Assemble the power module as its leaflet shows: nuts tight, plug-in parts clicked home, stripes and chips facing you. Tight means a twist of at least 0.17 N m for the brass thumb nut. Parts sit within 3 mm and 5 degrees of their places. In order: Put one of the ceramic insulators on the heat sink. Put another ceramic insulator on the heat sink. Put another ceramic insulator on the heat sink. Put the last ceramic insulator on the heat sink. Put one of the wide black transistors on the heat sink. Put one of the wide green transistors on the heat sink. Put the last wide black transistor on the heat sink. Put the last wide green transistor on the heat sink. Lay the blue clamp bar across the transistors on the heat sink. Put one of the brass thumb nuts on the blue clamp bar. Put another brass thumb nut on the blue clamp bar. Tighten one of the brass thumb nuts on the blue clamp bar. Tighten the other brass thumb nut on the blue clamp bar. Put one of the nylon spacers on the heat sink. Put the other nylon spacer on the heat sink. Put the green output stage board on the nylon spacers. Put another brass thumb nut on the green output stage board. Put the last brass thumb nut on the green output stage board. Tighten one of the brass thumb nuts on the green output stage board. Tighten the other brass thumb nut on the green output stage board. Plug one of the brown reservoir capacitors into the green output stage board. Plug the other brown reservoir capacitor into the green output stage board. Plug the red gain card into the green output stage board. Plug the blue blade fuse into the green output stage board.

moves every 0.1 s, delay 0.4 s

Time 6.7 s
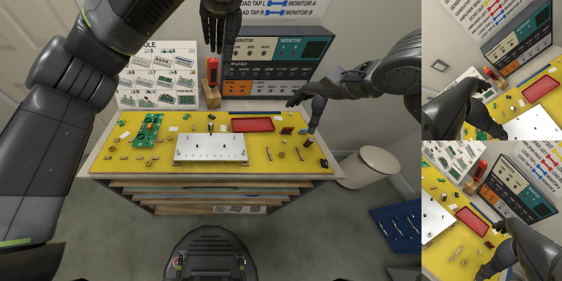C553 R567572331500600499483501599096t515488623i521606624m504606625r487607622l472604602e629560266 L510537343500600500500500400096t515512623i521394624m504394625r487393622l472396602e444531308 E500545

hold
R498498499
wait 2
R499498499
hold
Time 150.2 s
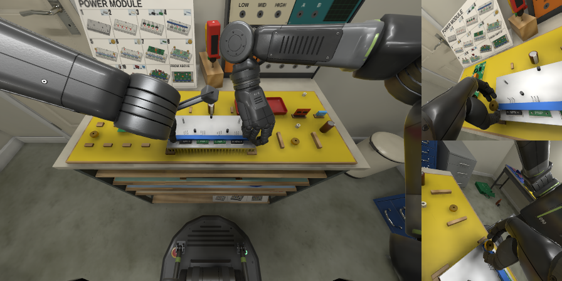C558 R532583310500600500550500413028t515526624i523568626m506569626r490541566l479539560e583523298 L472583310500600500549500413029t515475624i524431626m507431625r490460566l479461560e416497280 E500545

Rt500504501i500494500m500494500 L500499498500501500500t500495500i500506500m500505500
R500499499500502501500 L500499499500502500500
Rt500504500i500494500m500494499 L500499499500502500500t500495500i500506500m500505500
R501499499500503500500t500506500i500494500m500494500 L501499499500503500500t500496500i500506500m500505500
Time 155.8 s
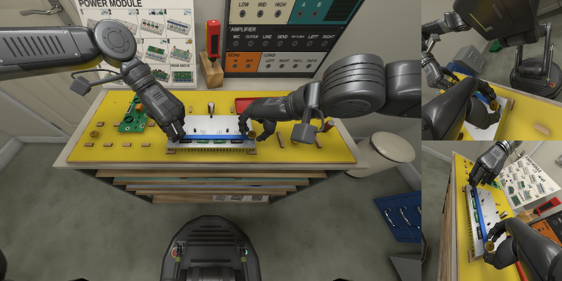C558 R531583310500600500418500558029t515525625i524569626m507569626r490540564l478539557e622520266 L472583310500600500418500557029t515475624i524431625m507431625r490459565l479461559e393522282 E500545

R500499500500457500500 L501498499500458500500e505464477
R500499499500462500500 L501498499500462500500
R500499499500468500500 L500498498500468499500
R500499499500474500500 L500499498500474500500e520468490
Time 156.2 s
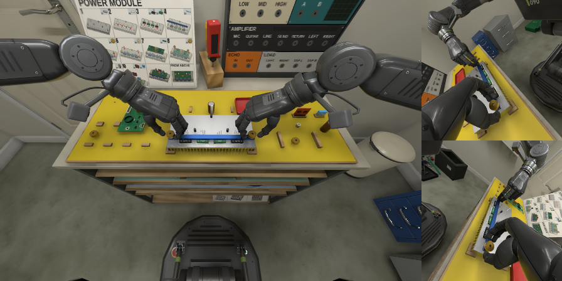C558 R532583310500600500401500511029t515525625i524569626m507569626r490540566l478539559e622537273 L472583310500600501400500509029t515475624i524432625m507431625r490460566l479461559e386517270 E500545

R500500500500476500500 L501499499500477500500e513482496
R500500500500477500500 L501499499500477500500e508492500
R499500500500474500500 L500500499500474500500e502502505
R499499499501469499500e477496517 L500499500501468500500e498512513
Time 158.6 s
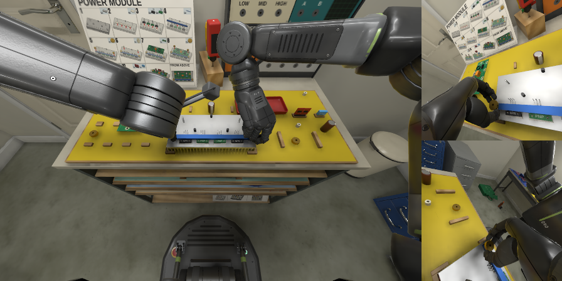C558 R532583310500600500551500414020t515529625i524564626m507564626r490540566l479539559e583522297 L472583310500600500552500414021t515471624i524435625m507435625r490460566l479461559e416498281 E500545

R500499499500550500500t501511498l501500497 L498499499500550500500t500493498i499501499m500503499r500500499
R500498499500545500500t500508498m500493497r500500497 L499499499501545499500t501489497i499503498m500505498r500500497l501500498
R500499499500540501500r500500497l501501497e528498479 L499499499501541499500t501488497i499506498m499506498e476520483
R500499499500537501500i500497499r500500497 L499499500500538499500t500490497r500500497l501500497
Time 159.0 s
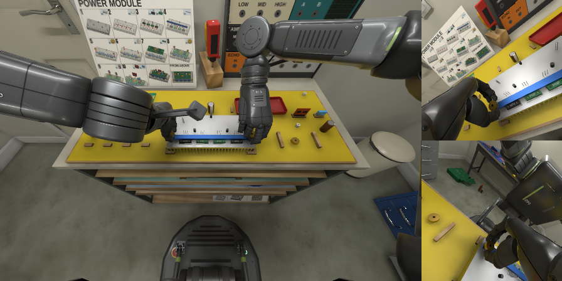C558 R532583310501600500510500400018t515529624i524561626m507563626r490540566l479539559e591524295 L472583310499600500510500401021t515471625i524438625m507434625r490460566l479461559e399504275 E500545

R500499499500536500500r500500497l500500498e527504479 L500498500500537499500r500500497l501500497e486528499
R500499499500536500500r500500497l500500498 L500499500500537499500t498491498r500500497e488539507
R500499499500539500500 L500499500500539500500t498490497m500504499r500500497l500500498
R500499499501542500500 L500499500500542500500r500500497l500500498e500545519
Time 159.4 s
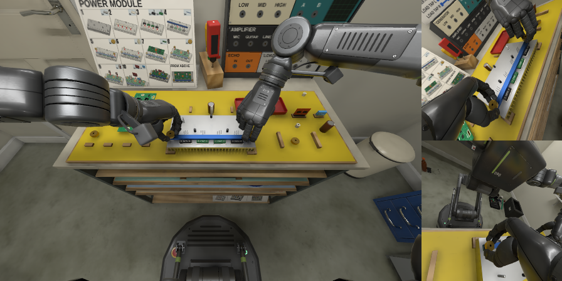C558 R532583310500600500437500422017t515530624i524561625m507563626r490540562l479539556e604523286 L472583310499600500438500422017t516468624i524437625m506436625r490460564l479461558e384514266 E500545

R500499499501543501500r500501499l500501499 L500499501500544500500e505550525
R500499499500542501500t500509498i499497499e511479473 L499499501499543499500r500499498l500499498
R500499499500541501500r500501499l500501499 L500499500499542499500
R500499499500538500500t501510497i499496499m499492497r499501499l500501499 L501499500500538500500
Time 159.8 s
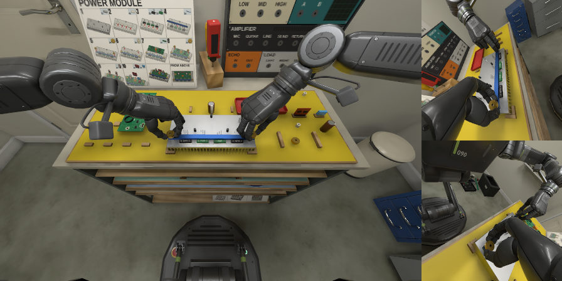C558 R532583310501600499406501466017t515530624i524561625m507563626r490540559l479540553e615523277 L472583310499600500406500465016t516469624i524438625m506436625r490460560l479461555e380526268 E500545

R500499499500532500500t500509498i499496499m499493498e484460485 L501499500500532500500t498490497r499499499l500499499
R500498499500527500500t500508498i499497499r500501499 L501499500499527500500
R500499499500526500500r500501499e475462491 L501499500499526500500
R500499499500526500500r500502499e482477496 L501499500500526500500t497490497r500499499l500499499
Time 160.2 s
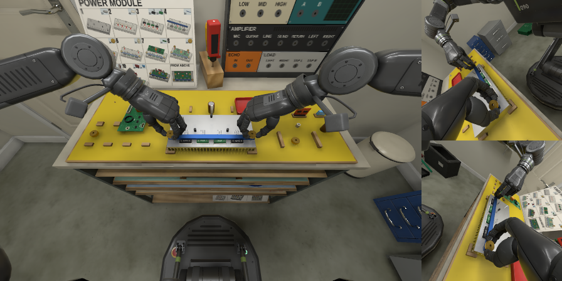C558 R532583310500600500403500526017t515531624i524561625m507563626r490541558l479541552e619515266 L471583310500600501403500525016t516468624i524438625m506436625r490459558l479460553e384540278 E500545

R500499499500528500500i500497499e493496503 L501499500500528501500
R500499499500531500500e501511512 L502499500500531501500e525496519
R501499500500534500500t501509498m500492497e501517519 L502498500500534501500
R501499500500538500500t501510497i499496499e494518528 L502498499500538500500e530495519
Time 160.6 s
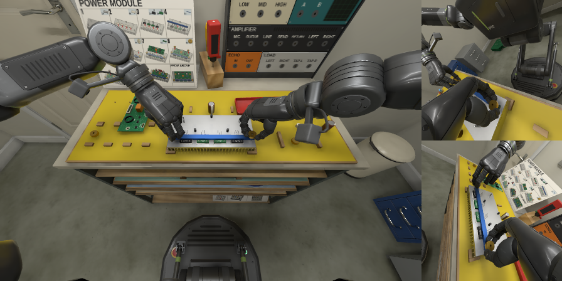C558 R532583310500600500423500564017t515531624i524561625m506563626r490542557l478542551e611498261 L471583311501600500422501563016t516468624i524438625m506436625r490459557l478459552e392542286 E500545

R500499500500547500500t501511497m500491496e480514537 L502499499500547500500e535491519
R500499499500555500500i499495499 L503499499500555501500e540472516
R500499499500558500500 L503499499501558501500e543453510
R500499499501549499500 L502498498500549501500e536454503
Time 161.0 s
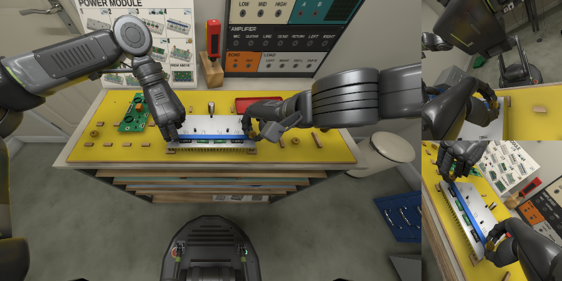C558 R531583310500600500456500590017t514531624i524561625m506564626r490543556l478542551e610500264 L471583311501600500456500590017t515468624i524438625m506436625r490458556l478458551e401541292 E500545

R500499498501528499500e471495514 L502498498500529501500
R501499498500510500500 Le509490500
Rt501510498i499496499m499492497
Rt501511497m499491497
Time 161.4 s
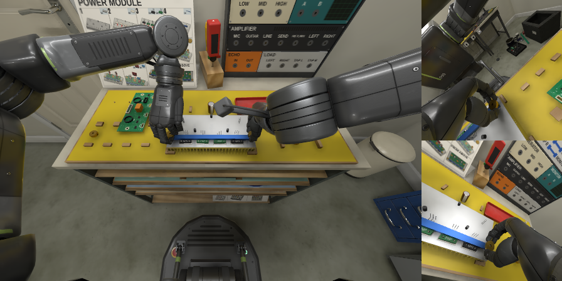C558 R531583310499600500529501596016t515531624i524561625m507563626r490543556l478542551e595499277 L471583311501600500528500596016t515468624i524438625m506436625r490458556l478458551e415530298 E500545

hold
Rm500492497 Lt498491497i499504499m501504498r500499499
R501499499500499500500t500505499i500498499m500496498 Lt499496499i500502500m500502499r500499500
R501499499500498500500t500499500i501500500m500500499 L501499498500498500500t500501500i500499500m499500500r500501500
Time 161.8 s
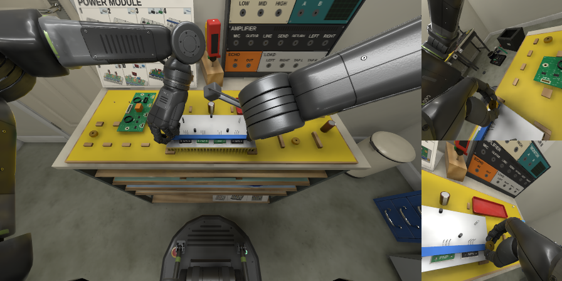C558 R531583310500600500552500585016t515531624i524561625m507563626r490543556l478542551e588498281 L472583310500600500551500586017t515468624i524438625m506436625r490458556l478458551e421523297 E500545

R501499499500497500500t500499500i500501500m500501500 Lm499499500r500501500
R500499499500497500500t500498500i500502500m500502500 L501499499500497500500t500501500i500498500m500498500
R500499499500484500500t500498500i499503500m500502500 L501499499500483500500t500502500i500498500m500497500
R500499499499462500500t500497500i500504500m500503500e540512485 L500499499500462500500t499503500i500497500m500496500e482502494
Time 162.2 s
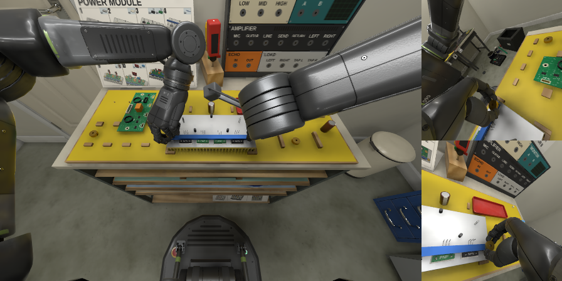C558 R531583310500600500552500586017t515531624i524561626m506564626r490543556l478542551e588498281 L472583310500600500551500586017t515469624i524438625m506436625r490457556l478458551e421523297 E500545

R501499498499448500500t500496500i500505500m500504500r500500503l500499503 L499499498500449500500i500497500m500498500
R501499498500446500500t500497500r500498506e557527473 L500498498500446500500e467499484
R501500498501449501500m500501500r500499504l501497504 L500499499500449500500t500501500r500500502l500501501
R500498499501454501500r500498505l501499504e538525476 L499498499500454500500t500501500i500499500r500499504l500501504e468498481
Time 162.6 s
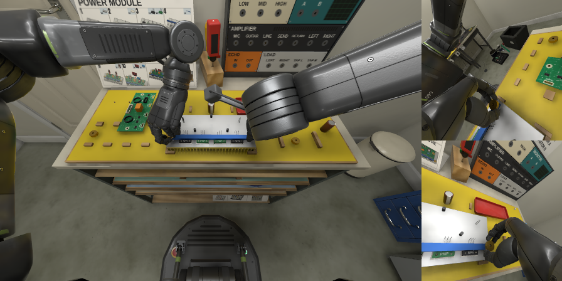C558 R531583310500600500542500591021t515528625i524564626m506566626r490543556l478542551e591499280 L472583311501600500542500591021t515471624i524436625m506434625r490458556l478458551e419524297 E500545

R500498500501459501500m500499499r500498504l500500503 L499499499500460499500t500501500m501500500r500501505l500501503
R500498500501462501500l500500503 L499499499500462499500t500501500i500499500r500501503l501501505
R500499500500463501500r500500502e516527496 L499499499500463499500r500503504l500500503e475495478
R500499500500463500500r500500502l500500502e514536504 L499498499500464499500l500500503
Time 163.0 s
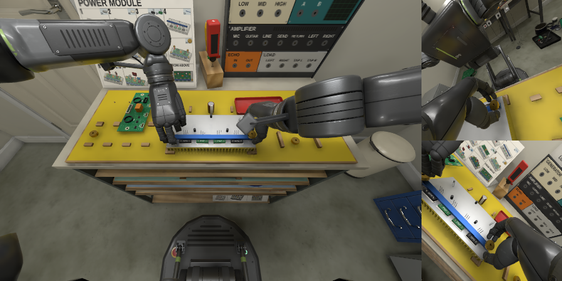C558 R531583310501600499470501595029t515525625i524568626m506569626r490542561l478540554e612509270 L472583310500600500469500595026t515473624i524433625m506432625r490458556l478459551e406524292 E500545

R501499500500463500500e509542511 L500499498500464500500r500501503l500500502e477500478
R501499500500460500500e503544516 L500499498500460500500
R500500499500457500500e495541522 L500499498501457500500r500499502l501501502
R500499499500457500500 L500498499501458499500
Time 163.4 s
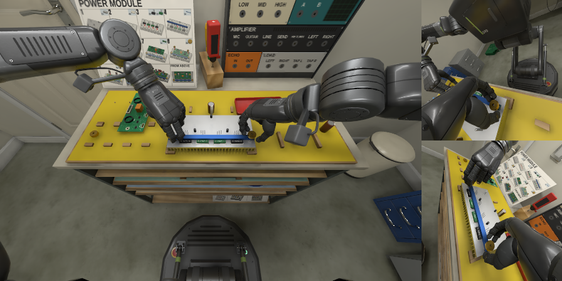C558 R532583310500600500428500569029t515525625i524569626m506568625r490540565l478539558e621518265 L472583311500600500427500568027t515474624i524432625m506432625r490459561l478460556e395523283 E500545

R500499499500459500500 L500499498500460499500
R500498500501461501500 L500498499500461500500
R500500500500464501500 L500498499500464500500e512461483
R500500499500469500500 L501498498500469500500
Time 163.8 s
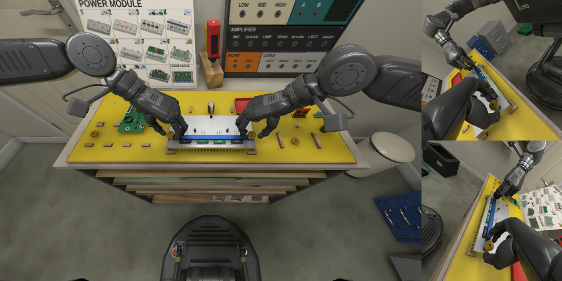C558 R532583310500600500402500520029t515525625i524569626m506568625r490540566l478539559e623536271 L472583310500600500402500519028t515474624i524432625m507432625r490461564l478460558e386520272 E500545

R500499499500472499500 L501499498500473500500e522462490
R500499500500473500500 L500499499500474500500e517476495
R500499500500473500500 L500500499500472500500e509494503
R499500500501469500500 L500500499500468500500e500509511
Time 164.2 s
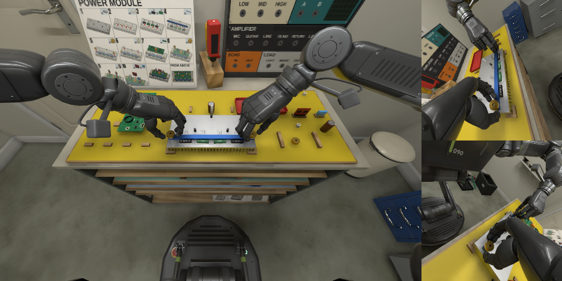C558 R532583310499600500410499457029t515525625i524569626m506568625r490540566l478539559e616540281 L472583310500600500410500456028t515474624i524432625m507432625r490460566l479461559e386508264 E500545

R499499500501465499500e473494519 L501498500500464500500e500517520
R499499499500461499500 L500498501501460500500e506518528
R500499499500454499500e466493519 L501499500500453500500e522512536
R500499499500446500500e462476516 L501499499500446500500
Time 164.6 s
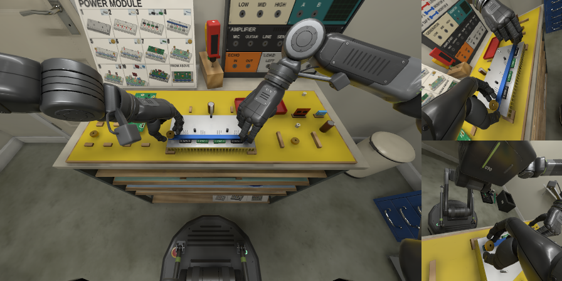C558 R532583310499600499430499428029t515525625i524569626m506568625r490540566l478539559e608542288 L472583310500600500430500429028t515474624i524432625m507432625r490460566l479461559e393498262 E500545

R499499500501443500500e460457510 L502499499500443500500
R500498499501448500500e463451503 L502498499501447501500
R501499498500468499500e477470500 L501499498500466501500
R500498499500489500500 Le512500506
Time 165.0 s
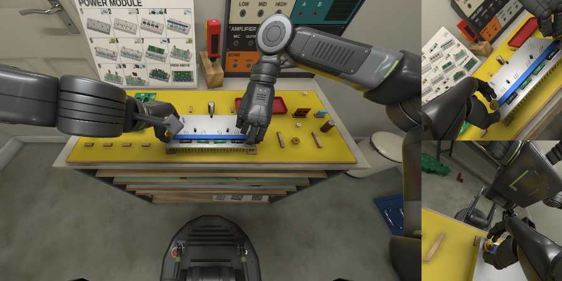C558 R532583310500600500476500403029t515525625i524569626m506568625r490540566l478539559e596539296 L472583310500600500476500403028t515474624i524432625m507432625r490460566l479461560e396504272 E500545

R499499500500498500500
hold
hold
R501499498500501500500t500504500i500495500m500497500 L500499498500501500500t500497500i500502500m500503500
